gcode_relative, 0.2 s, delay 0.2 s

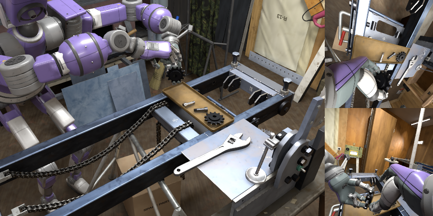R 572 255 994, 0 52 -86, 74 57 35, 46, tips 15 5 124, 15 88 126, 7 44 75, -10 40 66. L 573 293 930, 61 -79 0, -8 -7 99, 51, tips 17 -13 125, 25 -79 126, 7 -79 125, -10 -43 56. Base. Camera 1203 -507 1555, -52 60 -61, 76 65 -1

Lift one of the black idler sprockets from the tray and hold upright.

T1 G91 G1 X0.3 Y2.4 Z-3.2 A0.0 B0.0 C0.0 S45.8
T2 G91 G1 X0.0 Y0.0 Z0.0 A0.0 B0.0 C0.0 S35.8
